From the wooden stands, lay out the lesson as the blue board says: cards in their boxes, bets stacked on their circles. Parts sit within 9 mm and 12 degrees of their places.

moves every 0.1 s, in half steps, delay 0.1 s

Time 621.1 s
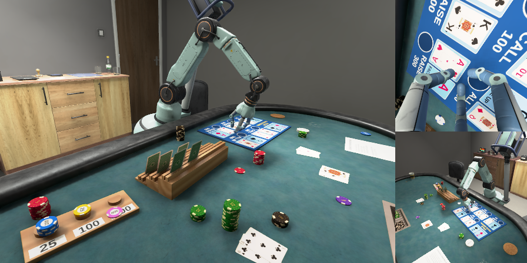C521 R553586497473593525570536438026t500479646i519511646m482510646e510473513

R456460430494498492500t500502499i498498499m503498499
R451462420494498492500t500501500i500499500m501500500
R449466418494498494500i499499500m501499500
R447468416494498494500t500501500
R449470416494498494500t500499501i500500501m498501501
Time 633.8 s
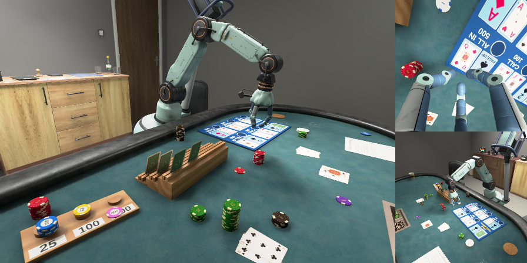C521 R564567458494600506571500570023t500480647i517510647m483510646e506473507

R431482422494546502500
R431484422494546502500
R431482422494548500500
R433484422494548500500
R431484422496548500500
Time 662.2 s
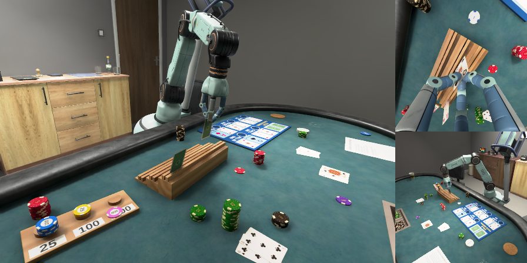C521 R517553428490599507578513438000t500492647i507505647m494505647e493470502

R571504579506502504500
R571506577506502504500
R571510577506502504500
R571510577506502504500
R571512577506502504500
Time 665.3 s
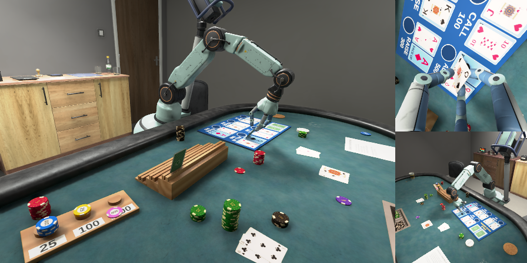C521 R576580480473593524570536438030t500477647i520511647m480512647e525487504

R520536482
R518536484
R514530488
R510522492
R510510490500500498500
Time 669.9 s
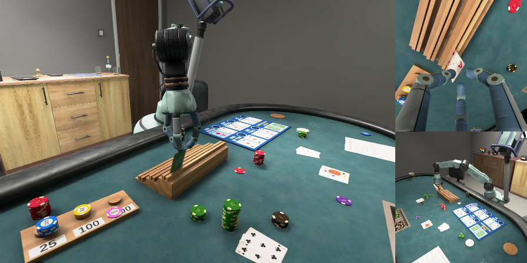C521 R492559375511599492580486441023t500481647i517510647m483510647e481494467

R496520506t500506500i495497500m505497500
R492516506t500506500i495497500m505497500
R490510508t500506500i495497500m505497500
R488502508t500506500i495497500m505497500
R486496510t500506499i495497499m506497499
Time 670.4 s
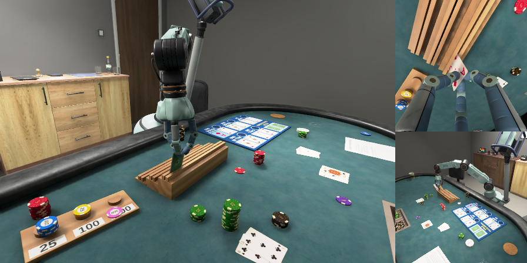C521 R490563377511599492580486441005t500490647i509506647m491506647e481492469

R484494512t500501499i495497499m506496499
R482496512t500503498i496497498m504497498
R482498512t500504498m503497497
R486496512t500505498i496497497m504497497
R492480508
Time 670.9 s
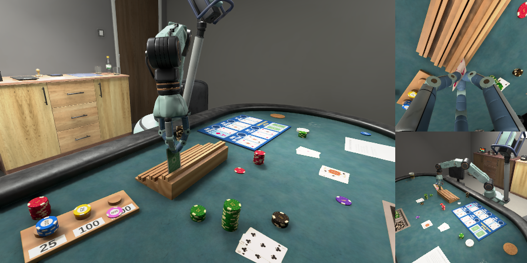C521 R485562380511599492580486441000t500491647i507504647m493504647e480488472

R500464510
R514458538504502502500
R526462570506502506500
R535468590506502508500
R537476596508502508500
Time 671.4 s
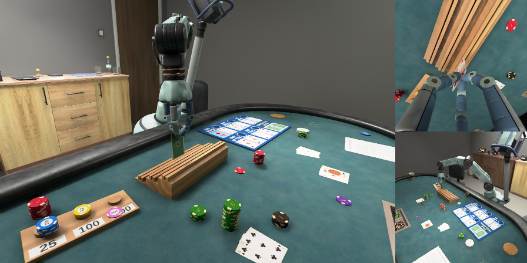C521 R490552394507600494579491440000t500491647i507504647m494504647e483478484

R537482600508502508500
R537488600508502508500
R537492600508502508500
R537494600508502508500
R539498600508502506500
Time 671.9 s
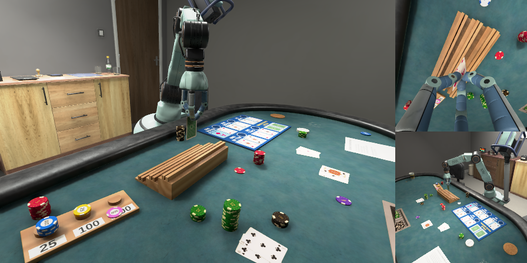C521 R500549421500600500578500438000t500491647i507504647m494504647e487467505

R539500600510502506500
R539504600510502508500
R537506600508502508500
R537508600508502508500
R539512600508502508500
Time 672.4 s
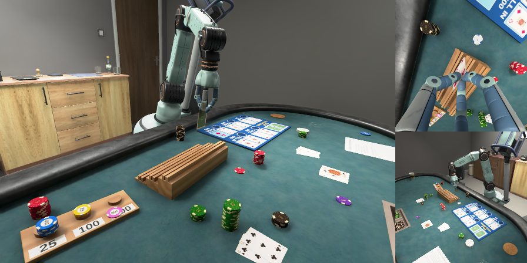C521 R510550447494600506577509437000t500492647i507504647m494504647e486462520

R537516598508502508500m503498498
R537518600508502508500
R537522598508502506500
R539528598508502506500
R537534596508502508500
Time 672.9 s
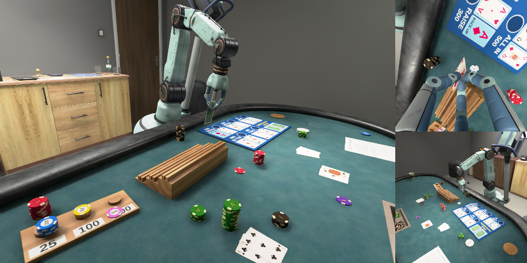C521 R521556477485598512575519436000t500492647i507504647m493505647e480460531

R535540590508502508500
R533552584508502506500
R529560574508504506500
R522558550508502506500
R512546526
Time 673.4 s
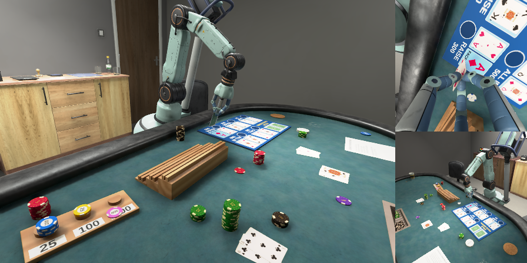C521 R529570497478596518572528436000t500492647i507504647m493505647e483460527

R504526508
R500508502502502500500
hold
hold
hold
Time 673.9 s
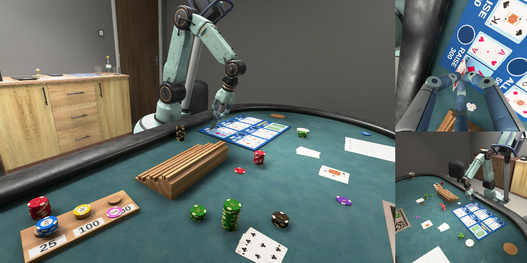C521 R529573499478596520571530436000t500492647i507504647m493505647e485461526

R502504500
R504508502i497498499m502498499
R504510502t500501500i499499500m501499500
R502508500t500499500i501500500m499501500
R500504498498500498500t500497500i503501500m497502500
R502502498t500495499i505502499m495503499
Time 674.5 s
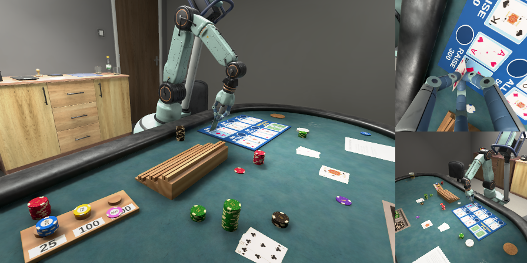C521 R530575499478595520571530436002t500491647i507505647m493505647e487461525

R508506492502500502500t500485499i513507499m487507499
R516512486506500506500t500488500i511506500m489506500
R522520482508500508500m492504500
R522524480506500506500
R522528480504500504500
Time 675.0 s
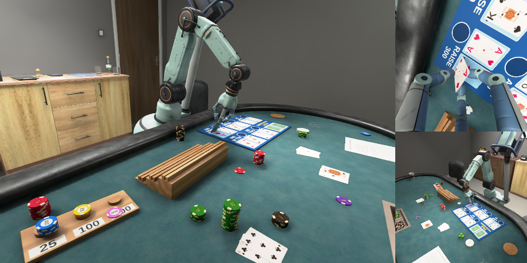C521 R534578496475594523570535437029t500477647i519511647m481512646e495465519

R522532480502500504500
R520534482
R518536484
R512528488
R510520492
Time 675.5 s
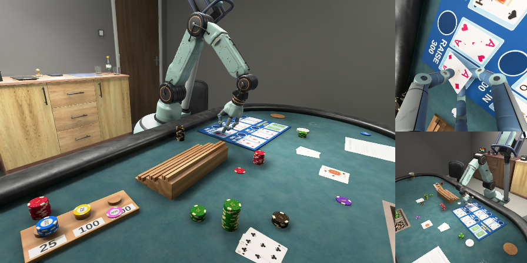C521 R539587491472593525569537438030t500477647i520511647m481512646e504470512

R510512492
R514504488
R516498484
R516496486
R512496490
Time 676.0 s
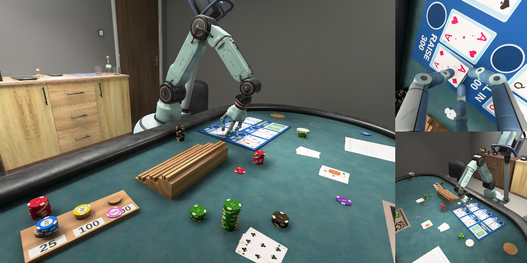C521 R542589488472593525569537438030t500477647i520511647m481512646e507472511

hold
R500500500
hold
R498496500t500494500i505503500m494503500
R496478496t500491500i508505500m491504500
R490460488498504498500
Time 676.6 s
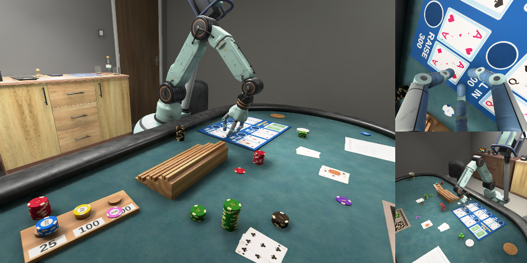C521 R543588487472593525569537438035t500474647i522513647m478513646e507472511

R474444466494508498500
R456438446492510498500
R444448432492510498500
R439460424492512498500
R437470420492512498500
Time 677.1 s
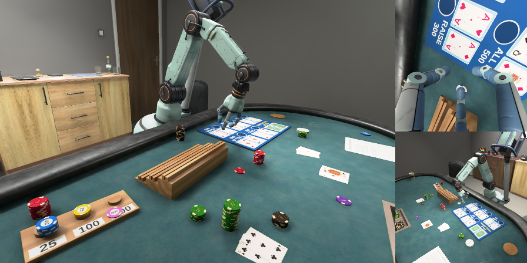C521 R533574474477595521565531430048t500468647i528516647m472516646e496467514

R435476418492510498500
R435480416492510498500
R435486418492510498500
R435490418490512496500
R435492416490512496500
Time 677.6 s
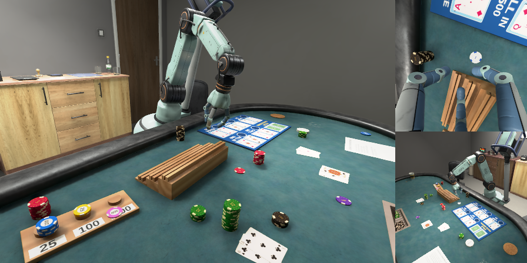C521 R516568453482597518558525423049t500468647i528516647m472516646e493467511

R433492414492510498500
R435496416492510498500
R433498416492512496500
R433498416492512496500
R435500416492510498500
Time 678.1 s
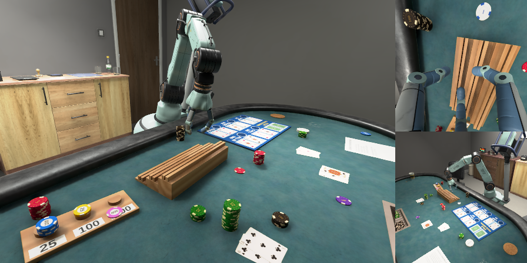C521 R496566428488599512549517415049t500468647i528516647m472516646e489471498

R435500414492510498500
R435502416492512496500
R435504418492512496500
R435504418492512496500
R433504416494510496500
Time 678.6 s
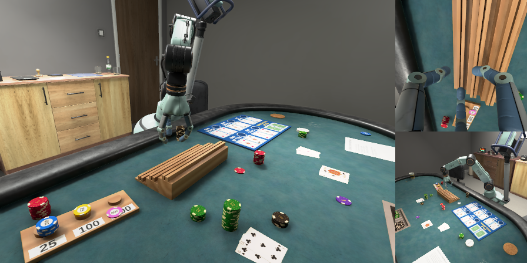C521 R477566404493599507540509409049t500468647i528516647m472516646e482480482

R433504414494510494500
R435506416492512494500
R435506418492512496500
R439506422494510496500
R450506438494508496500
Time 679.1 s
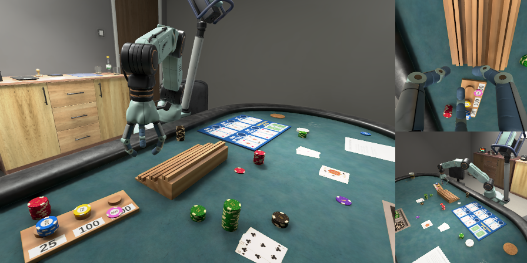C521 R459567382498600503530503405049t500468647i528516647m472516646e470496464

R464506456496506498500
R484502478498504500500
R496500492498502500500
hold
hold
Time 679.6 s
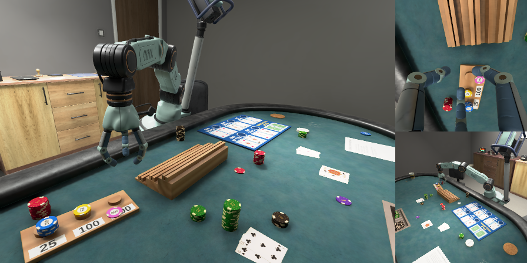C521 R453568373500600500526500404049t500468647i528516647m472516646e466503459

hold
B500497500
B500492500
B500486500
B500481499
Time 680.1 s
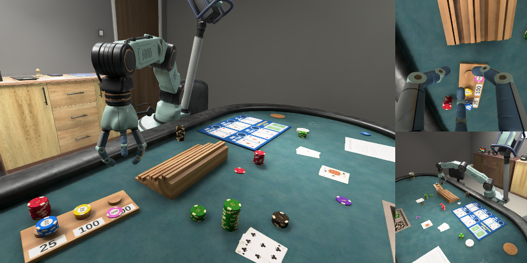C521 R451568372500600500526500404049t500468647i528516647m472516646e465503458

B500477499
B501472499
B501469500
B501467500
B500466499
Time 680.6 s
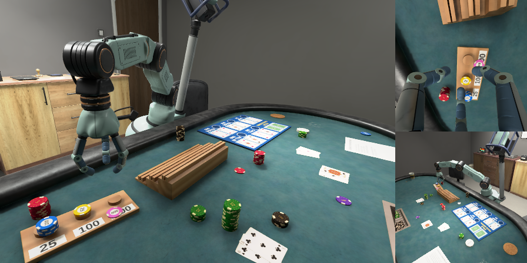C521 R441568358500600500526500403049t500468647i528516647m472516646e455503444

B500465499
B501465499
B501465499
B501467499
B500471499
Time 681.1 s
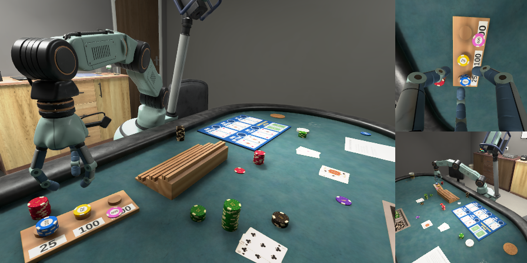C521 R431568344500600500526500403049t500468647i528516647m472516646e445503432

B500474500
B500478500
B501482500
B501488499
R502500502 B500494500
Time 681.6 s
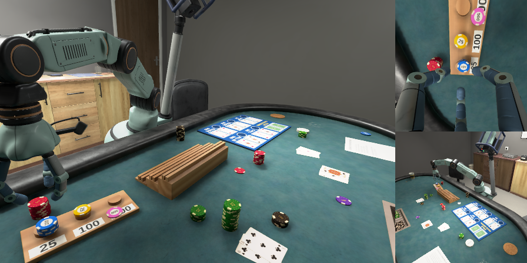C521 R423568334500600500526500403049t500468647i528516647m472516646e437503420

hold
hold
hold
hold
hold
R498506498
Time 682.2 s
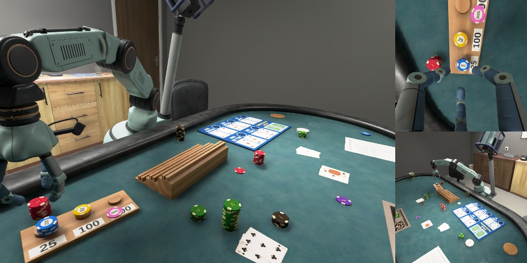C521 R423568334500600500526500403049t500468647i528516647m472516646e437503420

R496516498
R496536496
R496550496
R498546498
R498532500
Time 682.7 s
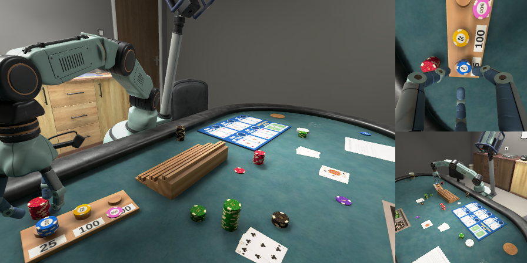C521 R422578333500600500526500403049t500468647i528516647m472516646e436505418

R500516500
hold
hold
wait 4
R506508496
R512518494
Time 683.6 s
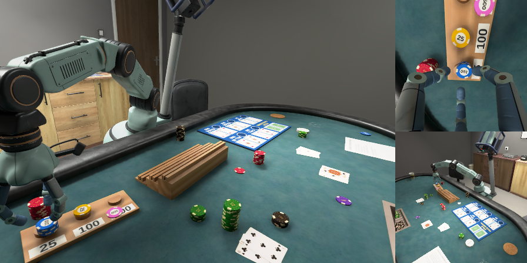C521 R422580333500600500526500403049t500468647i528516647m472516646e437506418

R508532494
R502540498
R500536500
R500526500
R500514500
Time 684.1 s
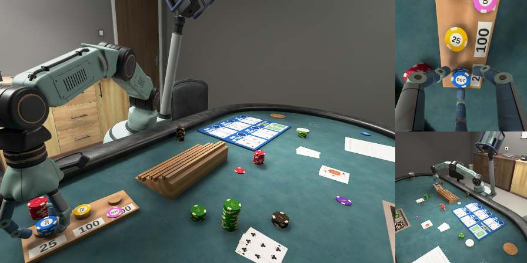C521 R423588332500600500526500403049t500468647i528516647m472516646e437509416

hold
hold
Rt500506500i496497500m504498500
hold
Rt500506500i496497500
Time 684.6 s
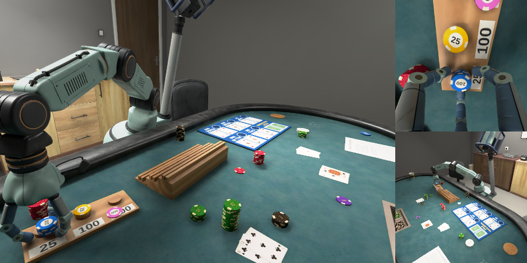C521 R423589332500600500526500403044t500471647i526515647m473515646e437509416

Rt500506500i495498500m504498500
Rt500501500i495498500
Ri495498500m504498500
Rt500503498i499499499m501499499
Rt500506498i498498499m503498499
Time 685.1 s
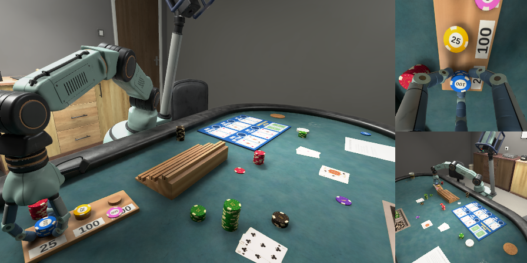C521 R423589332500600500526500403035t500474647i520512647m477514647e437509416

R500498500i499498499
R502484504m503497499
R508468512
R522460536
R538456562
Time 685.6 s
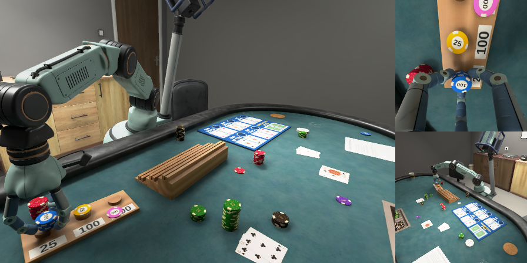C521 R426584336500600500526500403034t500476646i521512647m477514647e439503420

R547460580
R551468586
R553474590
R553480590
R555482592
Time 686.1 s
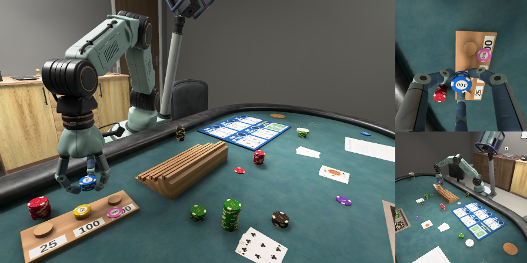C521 R440576359500600499526499403034t500476646i521512647m477514647e449481440

R555484590
R555486590t500503500i498499499
R553490590
R555490592
R553490590
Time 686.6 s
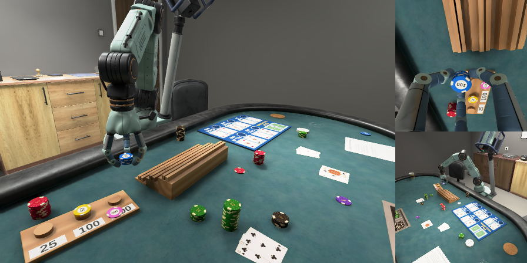C521 R455572383500600499526499403034t500476647i521512646m477514647e456468461

R555492592
R555494590
R555494590
R553494590
R553496590
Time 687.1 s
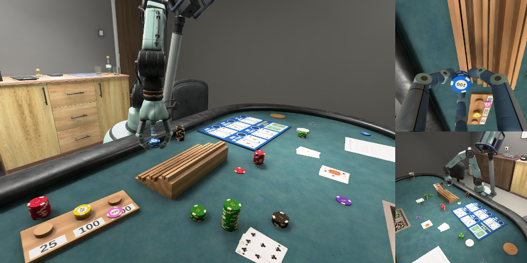C521 R470571409500600499526499403034t500476647i521512646m477514647e456462482

R555496590
R555498590
R555498592t500503498i498499499m504496498
R555498592
R557500592
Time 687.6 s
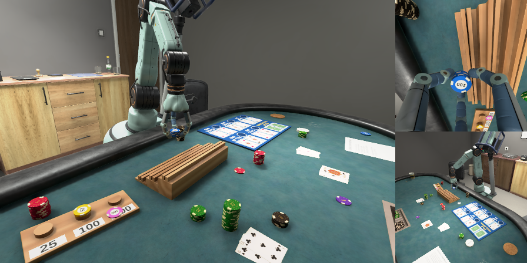C521 R484570431500600499526499403034t500476647i521513646m477513646e451459494

R557500590t500503499m503497499
R557500590502500500500
R555502590
R555504590
R557502590
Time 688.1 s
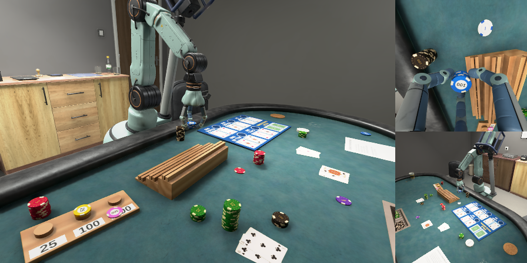C521 R501571459500600499526499403034t500476647i521513646m477513646e440458496

R557504588
R559506592
R557506590
R557506588
R557508590
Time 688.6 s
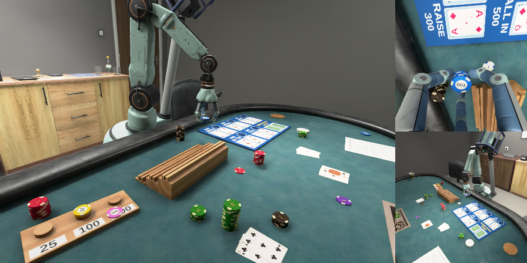C521 R515572481500600499526499403034t500476647i521513646m477513646e443459490

R559508590
R559510592500500500500
R559512592
R559512592
R557514590
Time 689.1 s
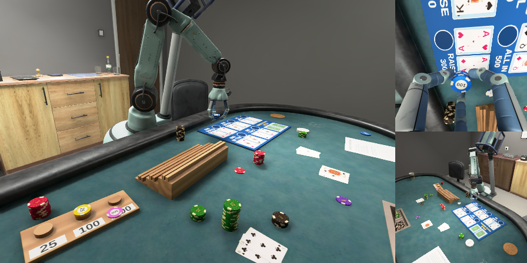C521 R530575506499600499526499403034t500476647i521513646m477513646e459461488

R559516592
R559520592
R557522590i499498499m504498498
R557524588
R555528588
